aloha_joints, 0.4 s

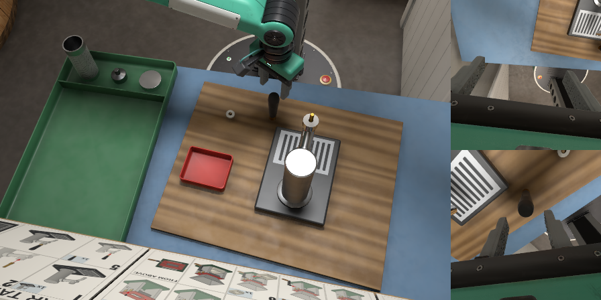R joints 81 2 -107 94 -101 73 -59, 458 110 953, 0 0 -100, -43 -90 0, 50. L joints 135 -13 129 108 -130 -59 -68, 499 469 1219, 0 0 -100, 0 -100 0, 110. Torso joints 781. Camera 1019 225 1785, -41 -19 -89, -30 95 -6
[2.357, -0.229, 2.249, 1.890, -2.274, -1.026, -1.183, 1.00, 1.407, 0.040, -1.866, 1.645, -1.770, 1.282, -1.036, 0.46, 0.781]

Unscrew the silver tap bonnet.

[2.357, -0.230, 2.249, 1.890, -2.274, -1.026, -1.183, 1.00, 1.434, 0.069, -1.747, 1.708, -1.745, 1.398, -0.085, 0.46, 0.781]
